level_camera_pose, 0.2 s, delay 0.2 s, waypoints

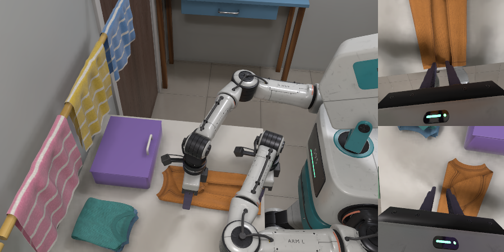R -8 1019 592, -12 99 -9, 11 10 99, 35. L 226 1022 618, -1 100 -2, 12 2 99, 30. Base. Camera 1054, 0 74 67, 100 0 0
R498755398488599491511510599035 L556756405499600498512502599030 B500500500

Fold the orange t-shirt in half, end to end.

R497748399488599493512509599035 L554748397500600501512499599030
